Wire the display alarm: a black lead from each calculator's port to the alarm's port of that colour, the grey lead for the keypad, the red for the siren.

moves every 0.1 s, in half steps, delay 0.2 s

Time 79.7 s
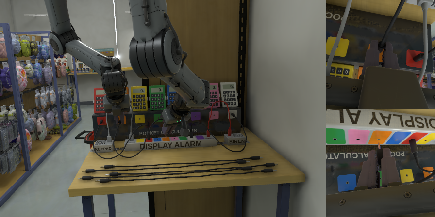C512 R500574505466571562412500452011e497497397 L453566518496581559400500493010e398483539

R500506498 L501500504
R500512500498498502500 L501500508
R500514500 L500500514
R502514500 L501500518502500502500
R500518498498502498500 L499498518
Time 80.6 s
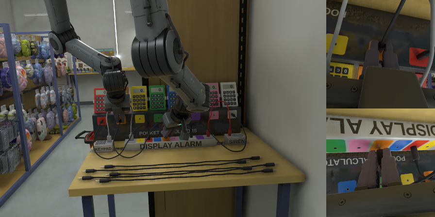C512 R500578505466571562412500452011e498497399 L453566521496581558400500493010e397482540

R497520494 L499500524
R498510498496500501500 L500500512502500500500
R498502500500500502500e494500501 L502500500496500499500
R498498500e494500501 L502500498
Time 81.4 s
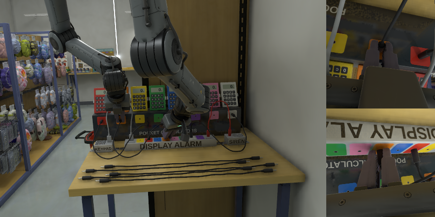C512 R500579505466571561412499452011e498497399 L453566523496581559400500492010e397481541

R498498502502500502506 L502500498500502500506
hold
hold
hold
hold
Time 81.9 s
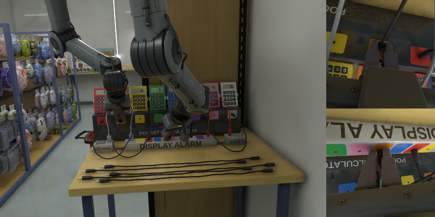C512 R500579505466571562412499452011e498497399 L453566523496581559400500493010e397481541

R508488487497496494500 L501500480494500499500
R523462464492490485500 L502500445483502496500
R535452451489486479500 L506502412477502495500
R542460452489482477500 L508500398475502495500
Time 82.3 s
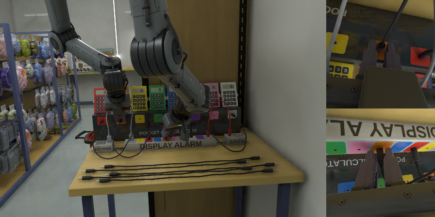C512 R501578505466571561413500451017e498497398 L454566521496582557400500493016e397482540

R544472457486482476500 L508492402475496495500
R548482465486482474500 L504482415475486493500
R550490465484480474500 L501474421477476493500
R552492466484480474500 L502470427477472493500
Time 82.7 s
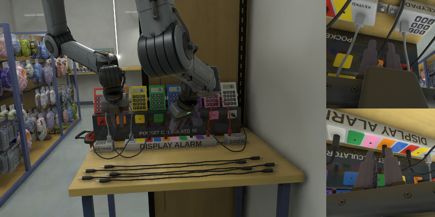C512 R508569495471581552419509442017e503496389 L455566503499590543400502494016e394486532

R552492466486482474500e529492494 L505476435481470493500
R550490467486482474500 L503486447487468494500
R550492467484480474500 L504494455492464497500
R552492468484480472500 L506498459492462499500
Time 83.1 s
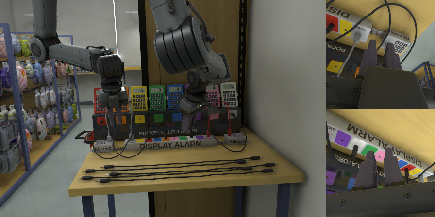C512 R520567487483591539432517429017e511494387 L455560485498597526403505475016e385490519

R552492466486482472500 L505502465494464499500
R548494469486482474500 L504504469496464501500
R549500473486482474500 L504508473496464501500
R549502475486482474500 L503510475496462501500
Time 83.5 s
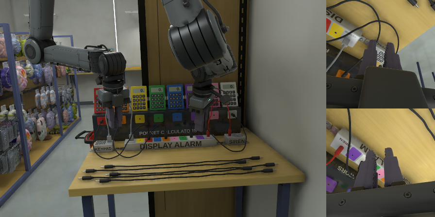C512 R531565480497596526447521418017e519491384 L457558475494598518414504449016e384492511

R545506475484480474500 L503514477496462501500
R545510477484480474500 L503518477496464501500
R546516481486482474500 L505520477496464501500
R546520483486482472500 L503524479496462503500
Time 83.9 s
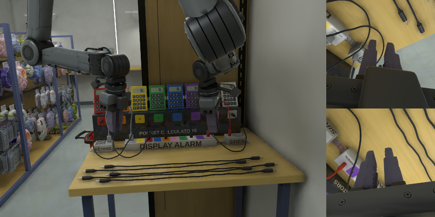C512 R543565473516597515466520408017e527487383 L457561469488599511435501424016e385494504

R544524484486482472500 L503528481501464506500
R542528486486482474500 L504528483506468513500
R543530488486482474500 L506528485506470517500
R545532490486480474500 L506532485505468520500
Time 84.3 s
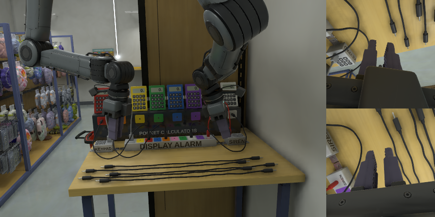C512 R553570469535593508484515402017e537481384 L458566464483598506459498409016e387495498

R543536490486480474500 L504534487505468520500
R541536492486482474500 L504536487505470520500
R531526494489486479500 L505536489505470522500
R514510498 L505534491503468522500
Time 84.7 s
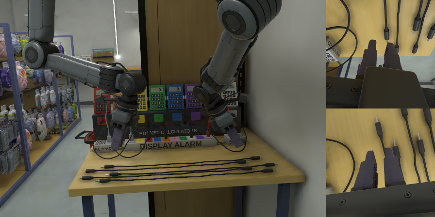C512 R562576467550586505499507400017e544476392 L459573461469595504480498402016e395497489

R502502500500498498500 L505524491502476516500
L501510496501490506500
hold
L500500502
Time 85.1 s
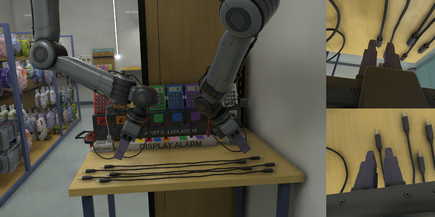C512 R567580466560580504507500400017e546475397 L460580459454589498504500400016e405497481

hold
R512506500499500494500 L490506501500500498500
R531518504500500484500 L468520502497498496500
R538522509501500480500 L458526502496496501500
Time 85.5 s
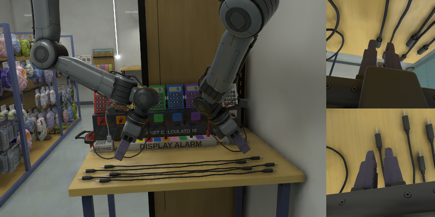C512 R567580466560580505507500400017e546475397 L460581459453588497506500400016e405497481

R531522508502500484500 L470524502497498510500
R525520503503500490500 L488520500501500520500
R516518502 L496516499502502526500
R506514501 L496512501501502520500
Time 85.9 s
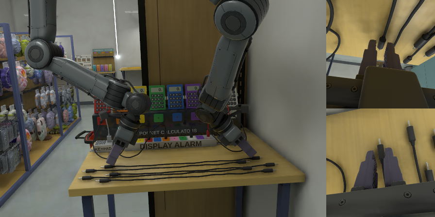C512 R573584467568573505507500400017e544477405 L453585459452588495508498400016e402497480

L496504501501500510500
hold
R498502498 L496502501500500500500
R498502498500500500484 L496502501500500500484
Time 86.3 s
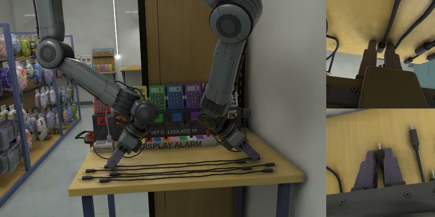C512 R576588467571570505507500400017e542478408 L453588459440580496507500400016e411497479

hold
hold
hold
R500502502
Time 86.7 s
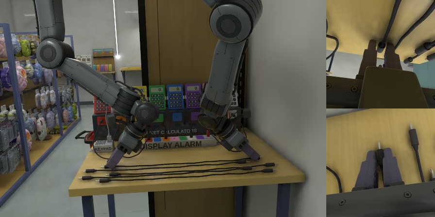C512 R576588467571570505507500400011e542478408 L453588459439579496507500400016e411497478

hold
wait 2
R496468515500486500500 L499492506502496486500
R490434528500470500500 L500476512504492471500
R486428530500466500500 L504456518507488467500
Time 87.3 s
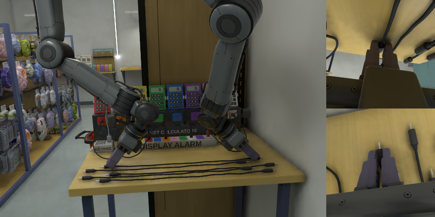C512 R576588467571571505507500400011e542478408 L453588459439579496507500400010e411497478

R484436529500466500500 L511444523514484470500
R484450529500466500500 L520444526516484473500
R485464524500466500500 L530452528514484474500
R483470523500464500500 L540460529516482473500
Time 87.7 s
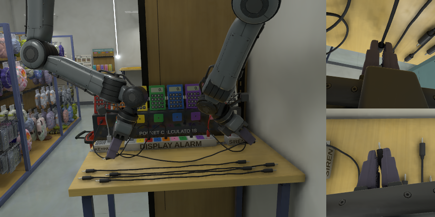C512 R573573473567571522531500405011e554467403 L454579463459591497517504401010e394496485

R483472523500466500500 L547468532516482473500
R481472525500466500500 L553472535519482475500
R479472525500466500500e517474492 L556472537521480477500
R481472523500466500500e511482478 L558472536521480479500
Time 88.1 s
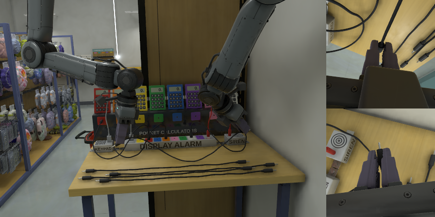C512 R569566478559571539555500417011e560458404 L462570469479598505531511406010e391496496

R481474523500464500500e509484477 L557472532521482479500
R479474525500464500500e509484477 L555474533519484477500
R480472527500466502500e509486475 L553476535519484475500
R479472525500466502500e509484477 L551478533519484475500
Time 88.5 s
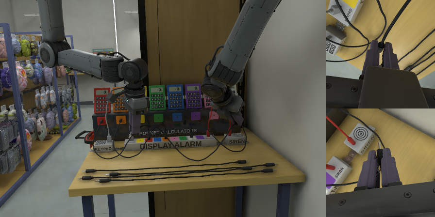C512 R564560484547571553575499434011e563453401 L475564477494598519547520414010e401495511

R479474523500466500500e510480486 L553478531518484473500
R481476525500466500500e507486489 L551476531516484473500
R482480529500464500500e505488491 L551476533516484473500
R482484531500464502500 L549480535516484473500
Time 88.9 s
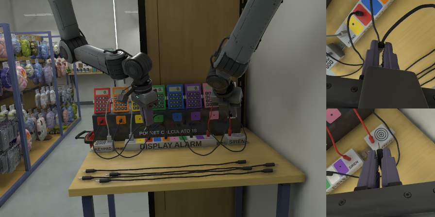C512 R560555489533571562588500453011e565450397 L485559483508595532560521423010e415491524

R484488541500466502500 L550484541516484473500
R485498565500468500500 L550490556518484473500
R486510587500468500500 L546500568518484473500
R487524593500470500500 L538518569516486473500
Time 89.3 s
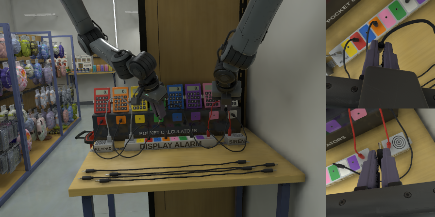C512 R556550497513571569598500482011e566447398 L498554492524585547574516435010e430484533

R489538582500476500500 L531540560516486473500
R492556560500486500500 L519566534516484473500
R498562541 L509582507517486475500
R496546531 L504568487510492484500
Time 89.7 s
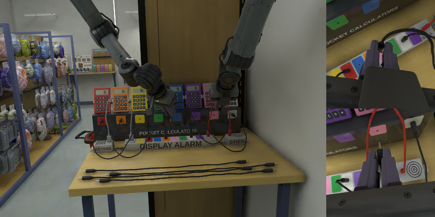C512 R553554514498571571600500503011e563451415 L506557506532573560583509445010e441478536

R498524527 L501544482503496494500
R501508520 L499522490
hold
hold
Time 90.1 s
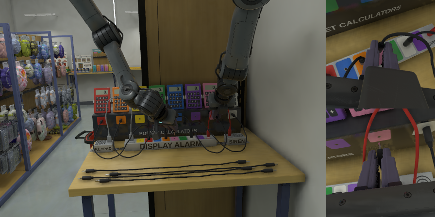C512 R552565524495571571600500507011e555459425 L508572507537561570588501453010e446483521

hold
R501500504 L500506498
R499500510 L500512498
R498498514 L500514498
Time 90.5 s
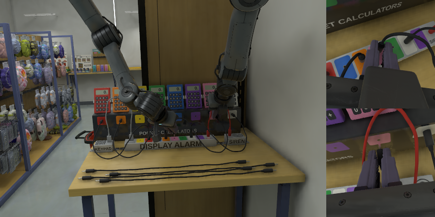C512 R552566525495571571600500507011e554459426 L508573506537561570588501453010e446483521

R500498516 L500514498
R499496520502500500500 L500514498
R499494524504500499500 L500516498498502500500
R500490526506500501500 L500514498496504501500
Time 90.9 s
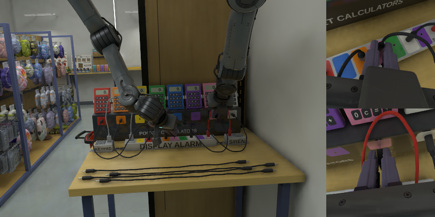C512 R552566527495571570600500507011e553459428 L508576506537561571589501453010e445484518

R498488531508500501500 L499516496
R499488533 L502512500494502501500
R499492524 L502510502
R500496512504500499500 L502506502498502500500
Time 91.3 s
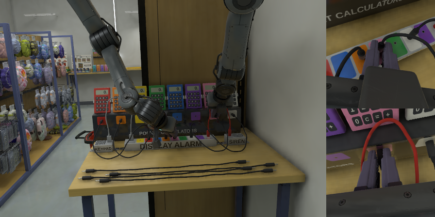C512 R552566530495571571600500507011e552460430 L508578506537561570588501453010e445485517

R500500500498500498500 L500502500500500498500
R501500496 L500500502
L500500502
hold
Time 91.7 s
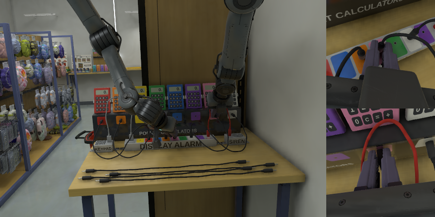C512 R552566530495571570600500507011e552460430 L508578506537561570588500453010e445485516

hold
R500500498500500500510 L500500502500500500510
R500500498500500500506 L500500502500500500506
hold
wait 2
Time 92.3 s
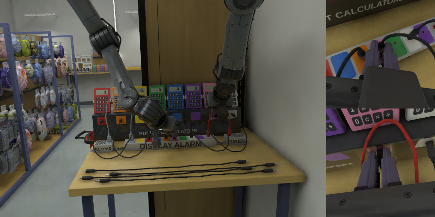C512 R552566530495571571600500507011e552460430 L508578506537561570588500453010e444485517

hold
R503500475 L492488483497504506500
R504498431 L476466457492510515500
R508498398 L465458440487514520500
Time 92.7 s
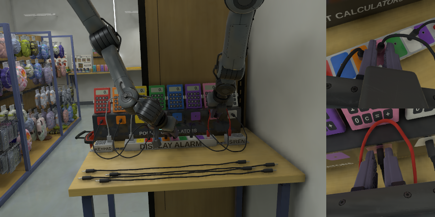C512 R552566529495571570600500507017e552460429 L508578506537561570588500453016e444485517

R509496392e539474422 L459464439485516524500
R506488400500508502500 L454474446484516527500
R508472410498522502500 L453484450482518527500
R506466416496530503500 L451490450482518529500
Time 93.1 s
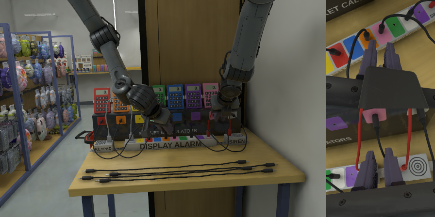C512 R554565510496571570600499507017e560456415 L501570495534572560583508444016e442483525

R505466421498534502500 L453492450484518529500
R504476431498536502500 L453492450484518527500
R502490445498538502500 L451492450484518527500
R500498458498538502500 L451492452484518529500
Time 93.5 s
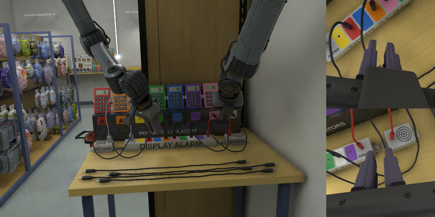C512 R555559493507572569599501489017e565450396 L492567485526584547573515433016e430487527

R498502458496536503500 L453492452482518529500
R498504458496536503500 L455494454482518527500
R499506462498536502500 L454498458484518527500
R499510466498538502500e490518497 L452502460484518527500
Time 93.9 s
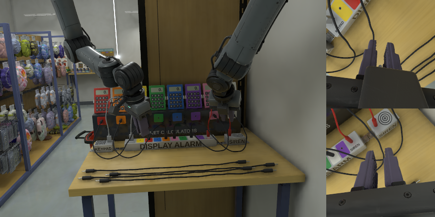C512 R555557481525574563592502461017e563451387 L481565474512594532559520421016e415492521

R500514468496538503500 L452508460482518527500
R498518472496536503500 L453514464482518527500
R498522472498536502500 L453520466481520525500
R498526472498536500500 L453526468479520525500
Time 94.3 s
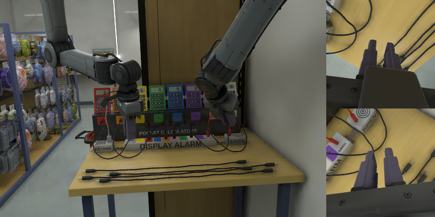C512 R555559471541576550575503434017e561455386 L469565463493598516540518410016e401496508

R497528476496536501500 L450532473479520523500
R497532478496538503500 L450538477481520525500
R497538478496538503500 L453540480484518527500
R497542478496536503500 L457536480486518528500
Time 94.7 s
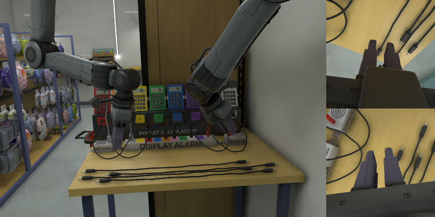C512 R554563466551577538557503418017e557462387 L460570457478597505525510404016e392496493

R497546482498536502500 L461532483488518530500
R498546484498536502500 L476522489493512523500
R496544486496536503500 L492508497497504510500
R496532488498528500500
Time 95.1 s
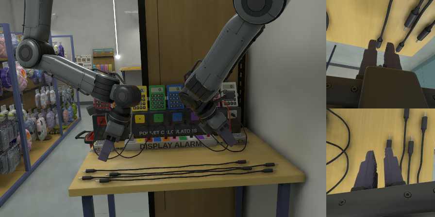C512 R554574461559579518527502404017e549472388 L448580452455589497508501400016e394496481

R495514497500514500500
hold
hold
R500500500
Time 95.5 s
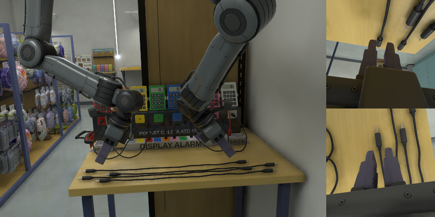C512 R553581459560580505507500400017e541479390 L447581452451587497506500400016e395496480

R512506502499500494500 L488508500498500500500
R533516505500500484500 L467520499496496501500
R540522509501500480500 L460526500497496505500
R533522507502500484500 L470524500497498510500
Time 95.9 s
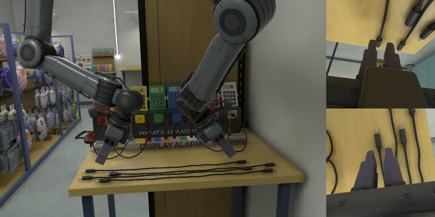C512 R554581459562579504507500400017e541479391 L446581452451587497506499400016e395496480

R525520503501500492500 L486520500500500516500
R516520500 L492518499503502522500
R506516499 L496512501503502520500
L498504500
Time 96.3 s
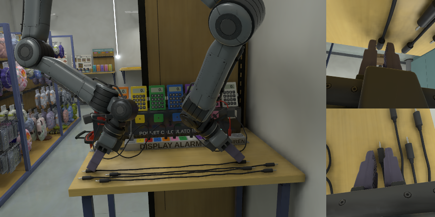C512 R562586460570571505507500400017e540480399 L439587452444583494508498400016e395496478

R498502500
hold
R498500500500500500484 L498502500500500500484
hold
hold
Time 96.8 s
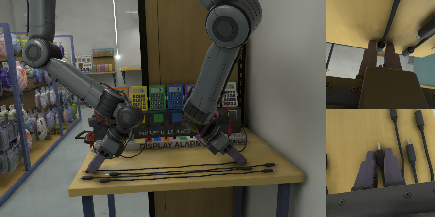C512 R563588460570571505507500400017e539481400 L439588451437578496507500400016e401496476

hold
hold
hold
hold
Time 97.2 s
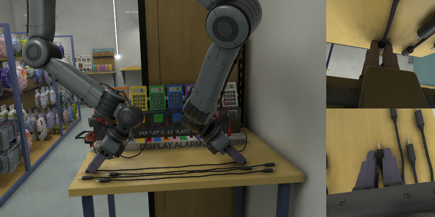C512 R562588460570571505507500400011e539481400 L439588451437577495507500400010e401496476

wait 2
Re512492512
Re519486520
Re517486520
R495486507503504508500 L499494506499504492500
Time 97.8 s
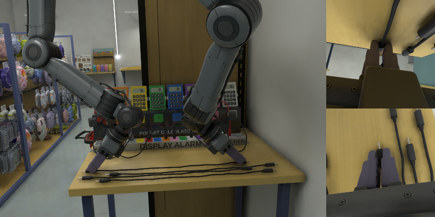C512 R562588460570571505507500400010e540480401 L439588451437577495507500400010e401496476

R488458518509510519500 L500476514495508480500
R481442525514516526500 L498462516492512471500
R476442528516518528500 L501460518492512469500
R461450528516518528500 L501458520492514473500
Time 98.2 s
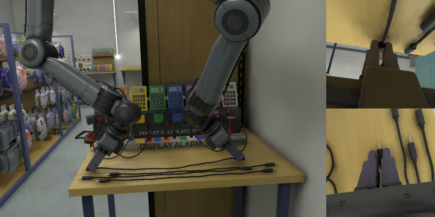C512 R561584462566575505503504400010e544477399 L439586453443582496504498400010e395496478

R447458528516518528500 L501456524490518475500
R433468528516518528500 L502462526491522479500
R423474527514516528500 L502470526496528484500
R421478527514516526500 L505476523499532490500
